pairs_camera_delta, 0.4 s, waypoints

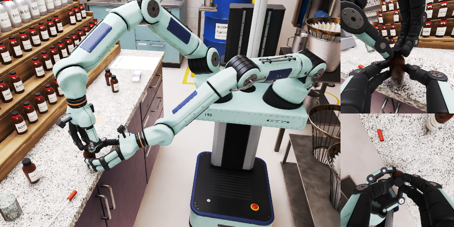R -292 115 947, 1 83 56, -77 -35 53, 13, tips 0 -18 176, 15 20 177, -15 15 177. L -287 160 981, -94 33 -2, -20 -54 81, 33, tips 0 28 176, 15 -27 178, -15 -28 178. Camera 722, -1 -83 -56

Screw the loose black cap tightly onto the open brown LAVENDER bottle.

R: position x=-2 y=+1 z=-2 rotation rx=+0.5 ry=+33.8 rz=+22.9 grip=-13 thumb thumb_x=+0 thumb_y=+17 thumb_z=-7 index index_x=+0 index_y=-14 index_z=-5 middle middle_x=+0 middle_y=-12 middle_z=-5 | L: position x=+1 y=+4 z=+2 rotation rx=+0.3 ry=+0.1 rz=-0.3 grip=-15 thumb thumb_x=+0 thumb_y=-20 thumb_z=-7 index index_x=+0 index_y=+16 index_z=-5 middle middle_x=+0 middle_y=+16 middle_z=-5
